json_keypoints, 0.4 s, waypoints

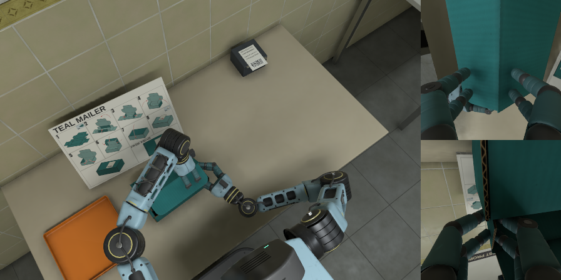R 481 -108 118, 97 24 5, -24 97 2, 0, tips 18 -7 131, 19 6 131, -19 7 131, -19 -6 130. L 467 -45 186, -13 1 -99, 99 0 -13, 58, tips 18 37 131, 19 -37 131, -19 -37 131, -19 37 131. Base. Camera 111 98 1331, 33 -23 -92, -58 -81 -1
{"right": {"points": [364.9, -137.5, 111.2, 483.6, -118.2, 117.5, 478.7, -98.8, 118.0], "thumb": [18.3, -7.0, 130.6], "index": [18.6, 5.9, 131.4], "middle": [-18.6, 7.3, 130.7], "ring": [-18.6, -6.0, 129.9]}, "left": {"points": [483.4, -46.0, 304.7, 506.1, -45.0, 180.5, 428.7, -45.1, 190.9], "thumb": [18.2, 37.1, 130.9], "index": [18.6, -37.3, 130.9], "middle": [-18.6, -36.8, 131.2], "ring": [-18.6, 37.0, 131.0]}, "base": [0.0, 0.0, 0.000]}

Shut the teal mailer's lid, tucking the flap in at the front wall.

{"right": {"points": [364.8, -137.9, 110.9, 483.5, -118.4, 117.6, 478.6, -99.0, 118.1], "thumb": [18.3, 5.9, 124.6], "index": [18.6, -18.1, 116.4], "middle": [-18.6, -15.7, 116.7], "ring": [-18.6, 11.0, 120.9]}, "left": {"points": [483.0, -47.5, 302.2, 506.7, -46.9, 178.2, 429.0, -47.2, 188.1], "thumb": [18.2, 36.9, 130.9], "index": [18.6, -37.3, 130.8], "middle": [-18.6, -37.5, 131.0], "ring": [-18.6, 38.0, 131.1]}, "base": [0.2, 0.4, 0.000]}
